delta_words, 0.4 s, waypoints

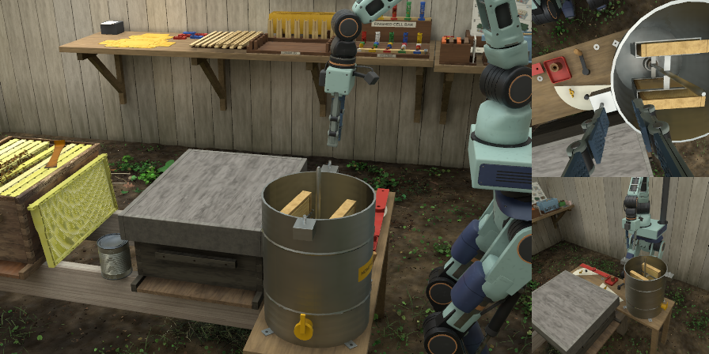R 166 530 1471, -7 100 2, -28 0 -96, 37. Base. Camera 1000, -1 40 92, 100 2 0

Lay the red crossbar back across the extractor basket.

R right 60 down 40 away 129 tipright 1 open 4 B500500500
